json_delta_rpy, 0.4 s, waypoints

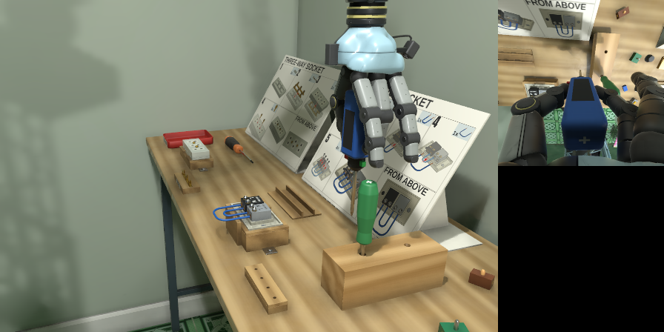R 553 -258 238, -2 -3 -100, -48 -88 4, 35, tips 0 -29 175, 30 94 176, 0 29 177, -30 95 176. Camera -110 -606 459, 70 62 -35, 66 -75 0

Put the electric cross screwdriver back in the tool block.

{"arm": {"position": {"x": 9.9, "y": -97.7, "z": -11.9}, "rotation": {"roll": -0.5, "pitch": -0.4, "yaw": -3.1}, "grip": 0.13, "thumb": {"thumb_x": 0.0, "thumb_y": 25.7, "thumb_z": -9.3}, "index": {"index_x": 0.0, "index_y": 0.1, "index_z": -0.1}, "middle": {"middle_x": 0.0, "middle_y": -39.3, "middle_z": -17.1}, "ring": {"ring_x": 0.0, "ring_y": -0.3, "ring_z": 0.1}}}
